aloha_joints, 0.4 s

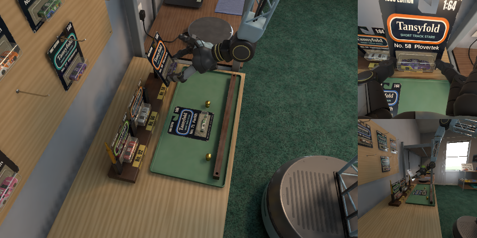R joints 23 57 7 114 -10 -48 82, 826 -188 960, 84 -10 -53, -9 -99 5, 86, tips 0 -58 175, 30 126 155, 0 51 179, -30 126 156. Torso joints 676. Base. Camera 682 560 1700, 10 -56 -82, -99 -15 -2
[0.398, 0.991, 0.123, 1.994, -0.166, -0.831, 1.427, 0.56, 0.000, -0.058, 0.175, 0.030, 0.126, 0.155, 0.000, 0.051, 0.179, -0.030, 0.126, 0.156, 0.676, 0.000, 0.000, 0.000]

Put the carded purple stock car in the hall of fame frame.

[0.408, 1.171, 0.144, 1.891, -0.219, -1.219, 1.436, 0.47, 0.000, -0.051, 0.175, 0.030, 0.126, 0.155, 0.000, 0.041, 0.179, -0.030, 0.126, 0.156, 0.676, 0.000, 0.000, 0.000]
